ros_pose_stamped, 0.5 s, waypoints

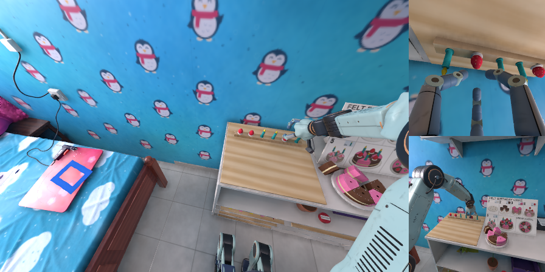R 602 -104 94, 55 14 -82, 17 94 28, 38, tips 0 -27 146, 23 13 147, -23 13 146. Base. Camera 58 226 615, 63 14 -77, 21 -98 0
pose: {position: {x: 0.6025, y: -0.1039, z: 0.0938}, orientation: {x: 0.125, y: 0.946, z: 0.113, w: 0.278}}
gripper: {position: 0.0376}
thumb: {thumb_x: 0.0000, thumb_y: -0.0271, thumb_z: 0.1463}
index: {index_x: 0.0233, index_y: 0.0130, index_z: 0.1465}
middle: {middle_x: -0.0231, middle_y: 0.0134, middle_z: 0.1464}
base: {forward: 0.0000, left: 0.0000, turn_left: 0.000}

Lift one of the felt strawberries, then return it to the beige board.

pose: {position: {x: 0.6014, y: -0.1055, z: 0.0714}, orientation: {x: 0.125, y: 0.944, z: 0.114, w: 0.282}}
gripper: {position: 0.0380}
thumb: {thumb_x: 0.0000, thumb_y: -0.0273, thumb_z: 0.1464}
index: {index_x: 0.0236, index_y: 0.0132, index_z: 0.1467}
middle: {middle_x: -0.0233, middle_y: 0.0136, middle_z: 0.1465}
base: {forward: 0.0000, left: 0.0002, turn_left: 0.000}
